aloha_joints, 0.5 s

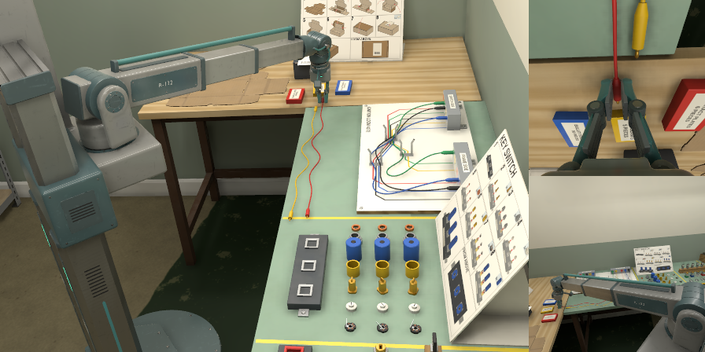R joints -13 80 192 190 6 -73 -40, 879 213 17, 9 13 -99, -78 63 1, 10. Torso joints 698. Base. Camera -263 -1523 1005, 38 76 -53, 85 -51 -12
[-0.224, 1.396, 0.192, 0.190, 0.107, -1.278, -0.690, 0.10, 0.698, 0.000, 0.000, 0.000]

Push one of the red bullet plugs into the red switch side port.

[-0.192, 1.454, 0.194, 0.192, 0.102, -1.337, -0.624, 0.00, 0.698, 0.000, 0.000, 0.000]
